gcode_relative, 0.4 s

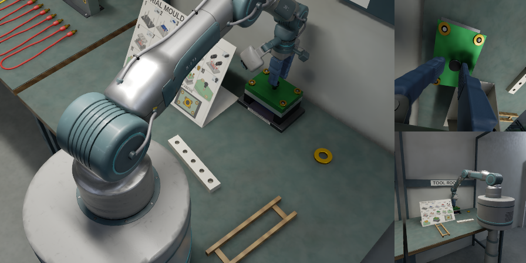R 709 94 141, -10 0 -100, -100 2 10, 33. Base. Camera -178 -449 1156, 43 44 -79, 71 -70 0

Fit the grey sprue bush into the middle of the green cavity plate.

G91 G1 X13.9 Y-0.9 Z-9.0 A-0.1 B-5.2 C1.5 S32.8
